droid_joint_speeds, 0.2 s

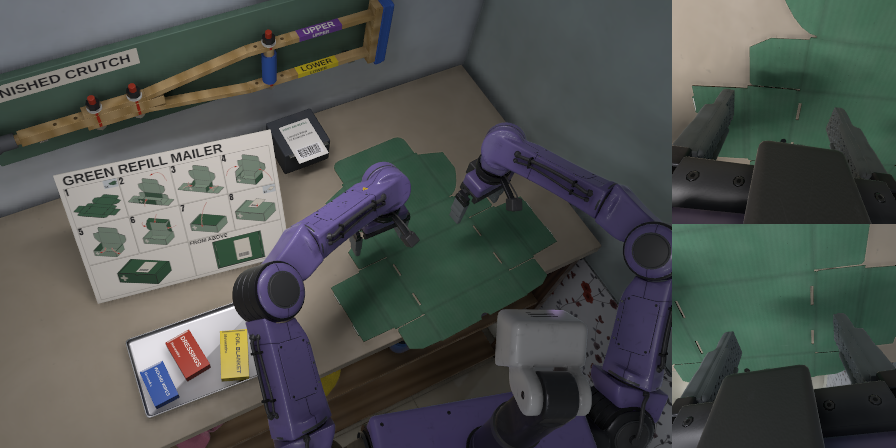R joints 136 21 35 80 -15 -85 31, 576 -186 934, 1 2 -100, 39 -92 -1, 94. L joints 119 14 59 79 -31 -86 93, 548 30 890, 2 -5 -100, 25 -97 6, 94. Torso joints 625. Base. Camera -110 333 2110, 50 -16 -85, -19 -98 7

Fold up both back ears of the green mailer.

[-0.72, 0.20, 0.53, -0.82, -0.30, -0.42, -0.15, 0.00, 0.00, 0.00, 0.00, 0.00, 0.00, -0.01, 0.00, 0.00, -0.003, 0.000, 0.000, 0.00]
